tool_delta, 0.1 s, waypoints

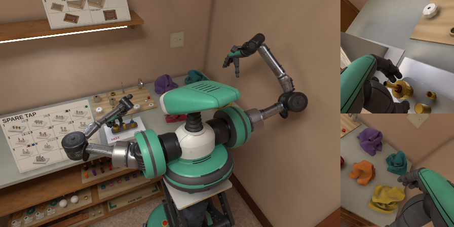R 336 533 977, 0 100 0, -39 0 92, 96, tips 15 -12 123, 21 106 124, 4 106 125, -13 107 122, -28 104 102. L -331 840 853, 0 100 0, 98 0 -17, 44, tips 15 -17 124, 23 -76 126, 6 -76 126, -10 -41 66, -21 -39 60. Base. Camera 920, 0 66 75, 100 0 0

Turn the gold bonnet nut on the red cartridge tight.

R500500500500500500500t500500500 L500501501500500500489t500495500i500506500m500506500r500500500l500500500 B500500500
